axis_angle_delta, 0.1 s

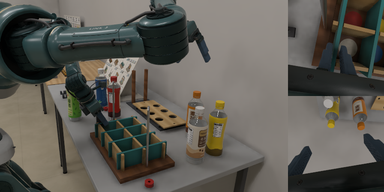R 499 -377 1120, 51 -22 -83, 12 98 -19, 109. L 374 -65 825, 47 -17 -87, -34 -94 0, 16. Base. Camera -190 -791 1262, 70 63 -33, 67 -74 2

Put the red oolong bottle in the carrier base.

right position: -1.1 4.9 -0.6; rotation: 0.19 0.39 -0.90 12.8; gripper: 7.2
left position: 0.3 1.0 3.2; rotation: 0.63 0.77 0.00 0.8
base: 0.0 0.0 0.0
